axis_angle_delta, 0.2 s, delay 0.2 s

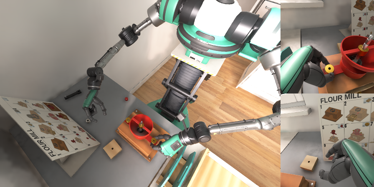R 599 -222 142, 12 70 -70, 99 -17 0, 23, tips 15 20 124, 15 73 125, 6 43 74, -10 40 66, -21 39 60. L 524 59 110, -3 -62 -79, -100 4 1, 10, tips 16 -30 124, 15 -65 125, 7 -45 63, -10 -43 56, -22 -42 51. Base. Camera 733 87 775, -48 -30 -82, -59 81 5

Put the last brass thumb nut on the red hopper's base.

right position: 0.0 0.0 0.0; gripper: 2.3; thumb: 0.0 -0.1 0.0; index: 0.0 0.1 0.0; middle: 0.0 0.0 0.0; ring: 0.0 0.0 0.0; little: 0.0 0.0 0.0
left position: -0.1 -0.1 -0.1; rotation: 0.09 0.05 -0.99 0.7; gripper: 0.9; thumb: 0.0 0.1 0.0; index: 0.0 -0.1 0.0; middle: 0.0 0.0 0.0; ring: 0.0 0.1 0.0; little: 0.1 0.1 0.1
base: 0.0 0.0 0.0
